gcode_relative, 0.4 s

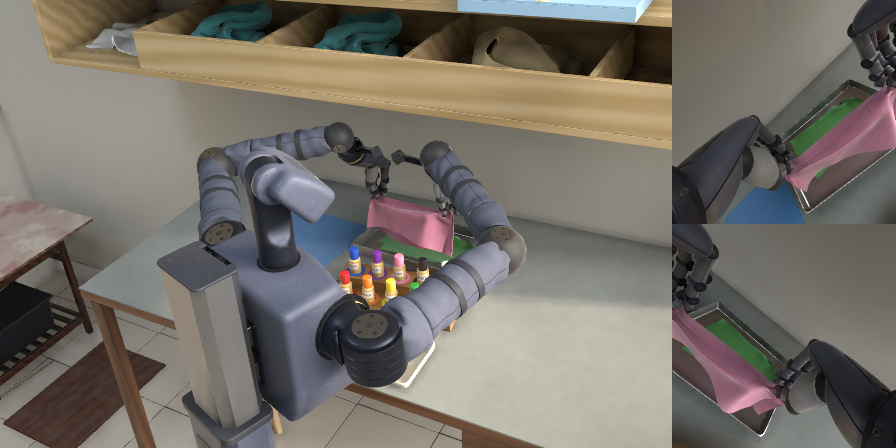R 610 107 175, -2 2 -100, 93 38 -1, 0, tips 16 36 123, 21 47 125, 3 45 124, -13 47 121, -28 49 109. L 562 291 175, 1 -4 -100, -99 -11 0, 0, tips 14 -37 122, 21 -50 125, 5 -50 122, -13 -47 121, -27 -49 109. Base. Camera -564 -994 1128, 52 68 -52, 76 -65 -10

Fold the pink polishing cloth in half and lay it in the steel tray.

T1 G91 G1 X0.1 Y0.3 Z-0.3 A0.1 B-0.2 C0.1 S0.0
